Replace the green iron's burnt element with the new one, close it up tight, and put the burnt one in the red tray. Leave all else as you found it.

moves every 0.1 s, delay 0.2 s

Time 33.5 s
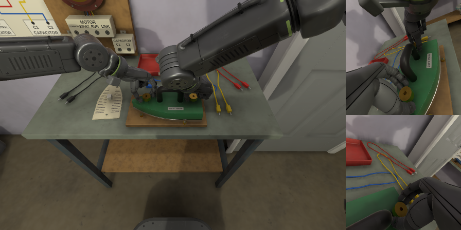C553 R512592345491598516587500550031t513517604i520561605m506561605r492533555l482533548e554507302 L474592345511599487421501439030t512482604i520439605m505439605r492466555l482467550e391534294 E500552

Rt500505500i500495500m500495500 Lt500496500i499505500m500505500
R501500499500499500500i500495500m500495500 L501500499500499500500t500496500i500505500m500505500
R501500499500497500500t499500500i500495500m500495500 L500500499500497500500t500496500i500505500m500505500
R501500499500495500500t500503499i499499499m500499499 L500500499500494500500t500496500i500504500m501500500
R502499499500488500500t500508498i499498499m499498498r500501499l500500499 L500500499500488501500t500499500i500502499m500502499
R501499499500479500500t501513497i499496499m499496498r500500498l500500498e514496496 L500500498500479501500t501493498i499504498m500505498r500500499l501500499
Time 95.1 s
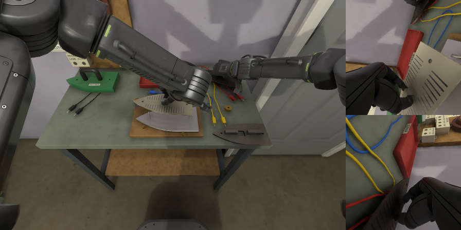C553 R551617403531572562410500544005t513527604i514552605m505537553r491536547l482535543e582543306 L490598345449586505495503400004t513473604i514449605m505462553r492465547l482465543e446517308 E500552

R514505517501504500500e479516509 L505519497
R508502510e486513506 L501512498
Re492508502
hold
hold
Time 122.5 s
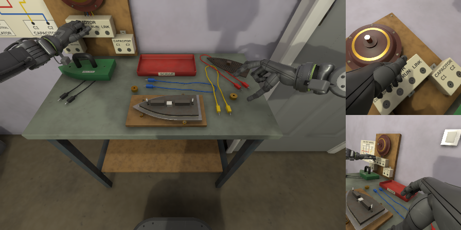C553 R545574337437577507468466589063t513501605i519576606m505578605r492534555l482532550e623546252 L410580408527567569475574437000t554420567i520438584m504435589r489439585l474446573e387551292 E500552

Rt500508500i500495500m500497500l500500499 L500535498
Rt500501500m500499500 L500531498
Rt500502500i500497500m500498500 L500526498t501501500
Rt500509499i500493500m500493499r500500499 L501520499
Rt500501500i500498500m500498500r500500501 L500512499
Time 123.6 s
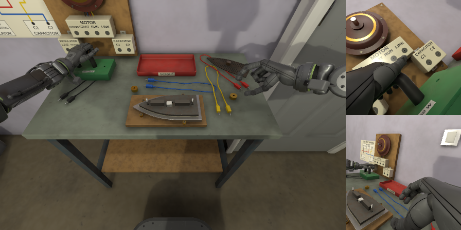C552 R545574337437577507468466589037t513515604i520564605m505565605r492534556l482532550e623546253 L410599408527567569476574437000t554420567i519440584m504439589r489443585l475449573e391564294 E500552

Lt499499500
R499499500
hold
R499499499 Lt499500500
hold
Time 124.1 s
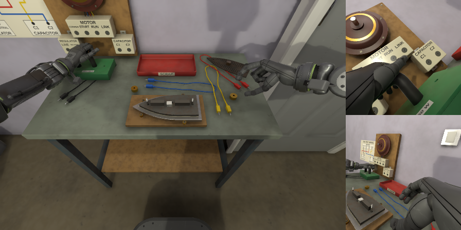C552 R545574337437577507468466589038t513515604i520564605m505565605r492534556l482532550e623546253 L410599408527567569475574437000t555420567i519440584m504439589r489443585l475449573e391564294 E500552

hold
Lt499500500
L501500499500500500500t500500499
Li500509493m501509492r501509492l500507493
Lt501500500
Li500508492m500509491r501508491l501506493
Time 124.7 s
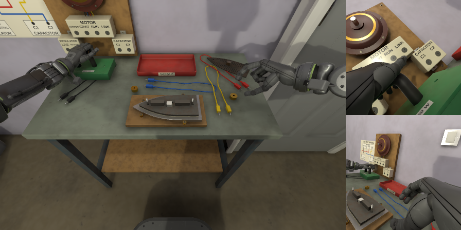C552 R545574337437577507468466589038t513515604i520564605m505565605r492534556l482532550e623546253 L410599408527567569476574437000t553420567i519440584m504439589r489443584l475449573e391564294 E500552

Li500506492m500507491r500506491l501505493
Li500505491m500506491r500505491l500504492
Li500505491m500505490r500505491l500504492
Li500499501m500505490r500505490l500503492
L500499499m500505490r500505490l500503492
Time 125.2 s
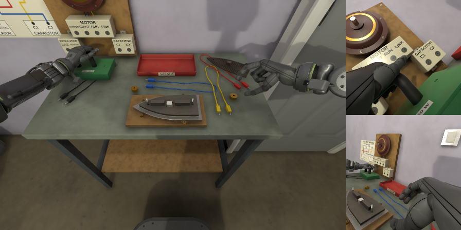C553 R545574337437577507468466589038t513515604i520564605m505565605r492534556l482532550e623546253 L410600408527568568475574437000t555420567i519453569m504453572r490456568l475459558e391564294 E500552

Lm500505490r500504490l500499501
Li500501499m500500499r500500499l501500500
Lm500500498r500500499l500500499
Li500502497m500500497r500500498l500500499
Li500502496l500500498
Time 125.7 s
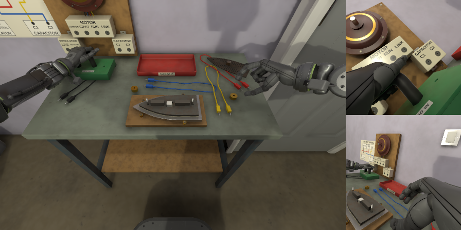C553 R545574337437577507468466589038t513515604i520564605m505565605r492534556l482532550e623546252 L410600408527567569475574437000t555420567i519453571m504457564r490460560l476461556e391564294 E500552

Li500502495m500501496r500500497
L500497498i500502495r500500497
L500493498m500501495r500500496
L500487499i500502495
L500481499r500500496l500500498
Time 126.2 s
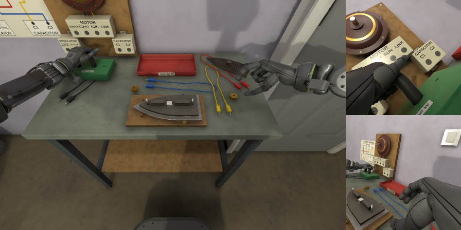C553 R545574337437577507468466589038t513515604i520564605m505565605r492534556l482532550e623546252 L410599408527567569475574437000t555420567i519455567m504459562r490461559l476461555e391564294 E500552

L500478498i500502495m500501495r500500496
L500478498
L500483498r500500496l500500498
Li500501495m500500495
hold
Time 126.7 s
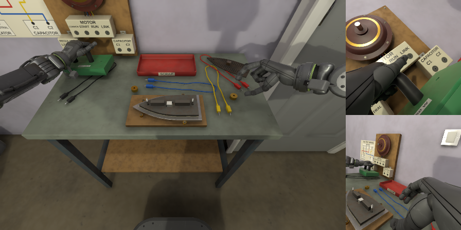C553 R545574337437577507468466589038t513515604i520564605m505565605r492534556l482532550e623546252 L410592408528567569476574437000t556420567i519457565m504460561r490462558l476461555e389561293 E500552

Li500501495r500500496l500500498
Lm500500495
Li500501495
L502498498l500500498
L509497493i500501495
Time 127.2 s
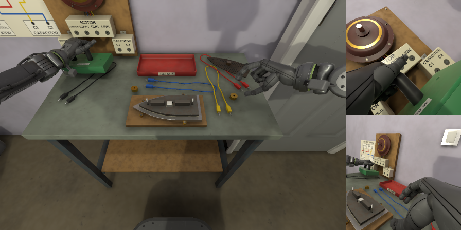C553 R545574337437577507468466589038t513515604i520564605m505565605r492534556l482532550e623546252 L410591408528567569476574437000t556420566i519457564m504460561r490463558l476462554e389559293 E500552

L519495488m500500495
L531493480
L540491475501500501500i500501495
L549489470
L553487467502500501500
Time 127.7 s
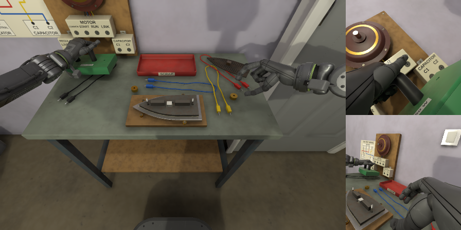C553 R545574337437577507468466589038t513515604i520564605m505565605r492534556l482532550e623546252 L419589403527567569476574437000t556420566i518458563m504461560r490463557l476462554e385563287 E500552

L555485465502500501500l500500498
L554484464503499501500
L553484464
L554485464503499501500
L555486465
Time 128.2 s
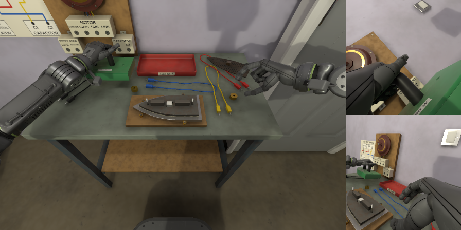C553 R545574337437577507468466589038t513515604i520564605m505565605r492534556l482532550e623546252 L441585389525566571474575439000t556420566i518459563m504461560r490463557l476462554e388584280 E500552

L556486465502499501500
L556487465502499500500
L556487464502499500500
L556487464m500500495e533522509
L556486465502500501500e536518511
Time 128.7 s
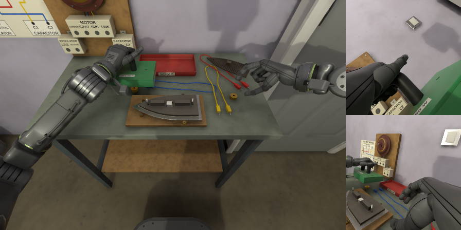C553 R545574337437577507468466589038t513515604i520564605m505565605r492534556l482532550e623546253 L465579375523564573475577441000t556420566i518459563m504461560r490463557l476462554e399597280 E500552

L557487465502500501500e539517513
L556487465502500501500e543516512
R499500499 L552489467e543514511
L546492470501500501500e540512508
L537503476e532512501
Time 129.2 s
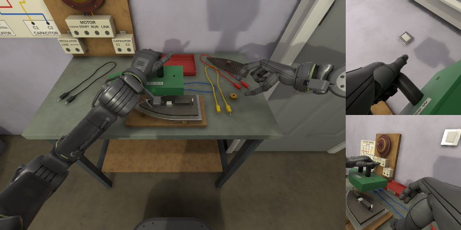C553 R545574337437577507468466589038t513515604i520564605m505565605r492534556l482532550e623546253 L486575362522562575474578443000t556420566i518459563m504461560r490463557l476462554e412604283 E500552

L527513482e522513494
L515519489500500500500e511512490
L506519494e503509489
L502513497e500505493
L500506499e499502497
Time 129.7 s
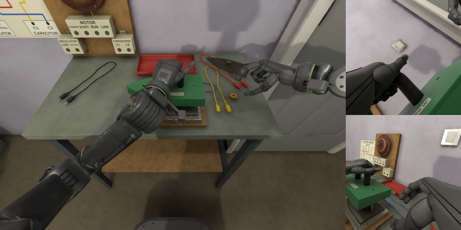C552 R544574337437577507469466589038t513515604i520564605m505565605r492534556l482532550e623546253 L499578354521562576474578443000t556420566i518459563m504461560r490463557l476462554e424609283 E500552

R499499499 Le499500500
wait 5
L498499499
hold
hold
hold
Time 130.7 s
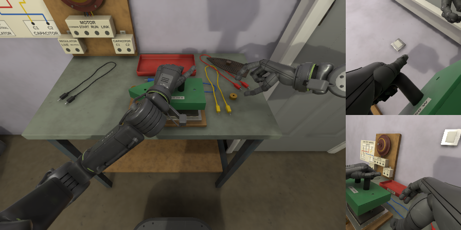C553 R544574337437577507469466589038t513515604i520564605m505565605r492534556l482532550e623546253 L499581354522562576474578443000t556420566i518459563m504461560r490463557l476462554e424611281 E500552

L498504499501499500500
L498509499503499500500
L498515499
L498516499
L499516499
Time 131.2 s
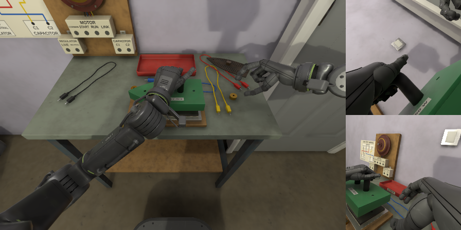C553 R544574337437577507469466589038t513515604i520564605m505565605r492534556l482532550e623546253 L499583354521560577475579445000t556420566i518459563m504461560r490463557l476462554e424611280 E500552

L499514499
L499509498
L499504498
hold
hold
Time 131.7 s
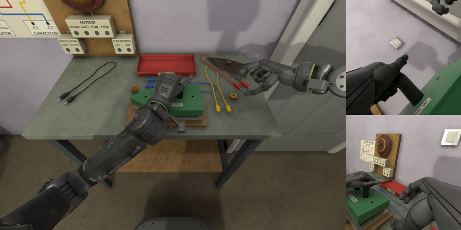C552 R544574337437577507469466589038t513515604i520564605m505565605r492534556l482532550e623546253 L499589354521560577475580445000t556420566i518459563m504461560r490463557l476462554e423614275 E500552

hold
L499501500
L500503500499501500500
L500504500
L499505499
L499505499
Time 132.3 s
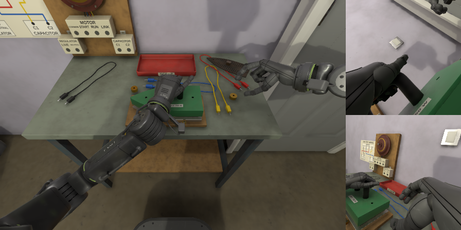C552 R544574337437577507469466589038t513515604i520564605m505565605r492534556l482532550e623546253 L499590354521560577474580445000t556420566i518459563m504461560r490463557l476462554e423614275 E500552

L499506499
L499505499
L499505499
hold
hold
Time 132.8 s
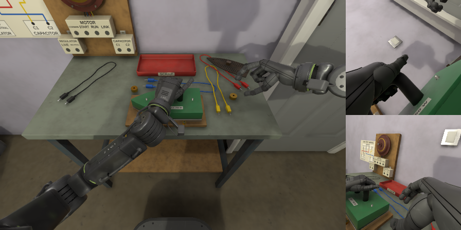C552 R544574337437577507469466589038t513515604i520564605m505565605r492534556l482532550e623546253 L499593354522560577474579445000t556420566i518459563m504461560r490463557l476462554e422615273 E500552

hold
hold
L499500499i500501498m500500498r500500499l499500500
Li500497508m500496512r500496512l500498507
Li501487519m500485524r499484524l499489517
Li501482520m500481525r499479525l498486518
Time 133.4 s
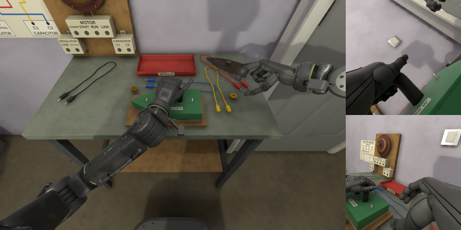C552 R544574337437577507469466589038t513515604i520564605m505565605r492534556l482532550e623546253 L499593354522560577474579445000t556420566i518459563m505461561r490463558l476462555e422615273 E500552

L499500500500500500500t498499500i501482514m500480518l498487512
Lm500487508r500490506
Lm500493503r500496502
Lt498500500i500499500
hold
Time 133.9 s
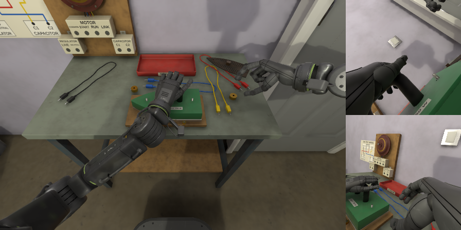C552 R544574337437577507469466589038t513515604i520564605m505565605r492534556l482532550e623546253 L499593354521560577474579445000t554420567i519439585m504438590r490442585l474447574e422615273 E500552

hold
Lt499500500
Lt500500501
Lt501500501
hold
hold
Lt499499499
Lt499499499
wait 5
L499496500
L499488500
L499476500e500491515
L499464500e500487523
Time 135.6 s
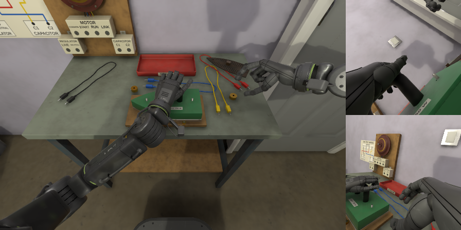C552 R544574337437577507469466589038t513515604i520564605m505565605r492534556l482532550e623546253 L499593354521560577474579445000t554419567i519438585m504437590r489441586l474447574e423615274 E500552

L492456502496499500500e500481530
L482453507489496499500e501474536
L472456511482494499500e500469539
L466463514477493499500e495462540
L475468510479497500500e468433547
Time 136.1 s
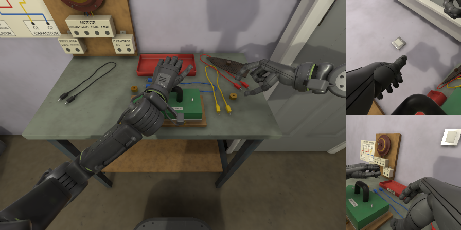C552 R544574337437577507469466589038t513515604i520564605m505565605r492534556l482532550e623546253 L497579355520564574475577441000t554419567i519438585m504437590r489441586l474447574e423609283 E500552

L477477509482496500500e438399545
L476485508486495500500e439401531
L476492507489494499500e459432513
L484495504
hold
